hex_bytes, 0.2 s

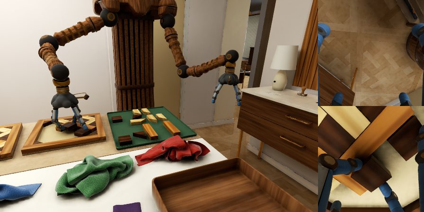R -493 416 909, 0 100 0, -39 0 -92, 54, tips 0 -36 178, 123 0 175, 0 37 178, -116 0 177. L 464 348 1193, 0 100 0, -90 0 -43, 195, tips 0 110 179, 110 0 179, 0 -110 179, -110 0 179. Base. Camera 466, 0 32 95, 100 -1 0

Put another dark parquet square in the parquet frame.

800800800800800800CD2800800800800800800800800800800800800800800800800800800000800800800800800800800800800800800800800800800
